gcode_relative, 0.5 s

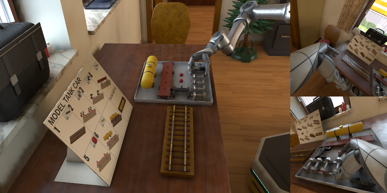R 584 -302 47, 30 75 -59, 92 -38 -3, 40, tips 12 11 134, 16 88 136, 6 47 81, -11 43 71. L 532 349 292, 31 -76 -57, -88 -46 12, 104, tips 9 10 133, 25 -112 135, 6 -113 135, -11 -113 131. Base. Camera 1066 740 707, -15 -80 -58, -97 22 -5

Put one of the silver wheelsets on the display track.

T1 G91 G1 X0.6 Y1.0 Z-3.1 A0.0 B0.0 C0.0 S20.1
T1 M100 (thumb) 0.6 9.7 -1.5
T1 M100 (index) 1.4 -12.6 -1.7
T1 M100 (middle) 0.0 0.7 -3.1
T1 M100 (ring) 0.0 0.2 -2.7
